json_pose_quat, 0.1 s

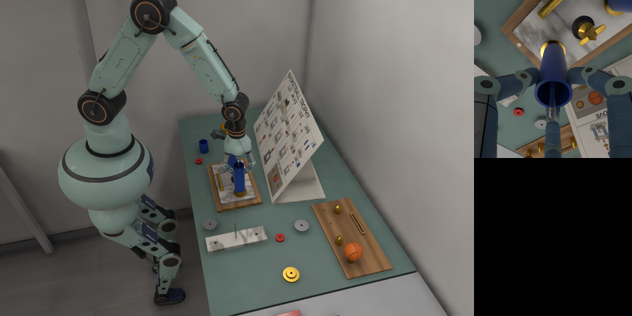R 384 -173 152, -1 0 -100, 94 34 -1, 35, tips 0 -25 146, 23 13 146, -22 12 146. Base. Camera 213 -1072 1010, 14 74 -66, 97 -22 -4
{"arm": {"position": [0.384, -0.173, 0.152], "rotation": [0.002, -0.575, -0.818, 0.002], "gripper": 0.035, "thumb": [0.000, -0.025, 0.146], "index": [0.023, 0.013, 0.146], "middle": [-0.022, 0.012, 0.146]}, "base": [0.000, 0.000, 0.000]}

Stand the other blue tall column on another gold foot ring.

{"arm": {"position": [0.384, -0.173, 0.150], "gripper": 0.019, "thumb": [0.000, -0.019, 0.144], "index": [0.014, 0.009, 0.142], "middle": [-0.012, 0.007, 0.142]}}
